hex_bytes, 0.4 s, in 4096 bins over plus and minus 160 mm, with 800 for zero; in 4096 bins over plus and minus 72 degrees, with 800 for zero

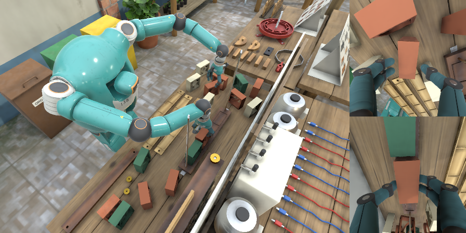R 131 917 587, 11 99 7, -82 5 57, 38, tips 0 -28 145, 12 27 146, -12 27 146. L 229 927 983, -9 100 -1, 44 3 -90, 55, tips 0 37 145, 12 -35 146, -12 -35 146. Base. Camera 1049, -2 80 60, 100 3 0

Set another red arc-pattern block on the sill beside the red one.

82981483F8007F6800D058008008008008008008008008008108038EE8008008008F7800800800800800800800800800800800800
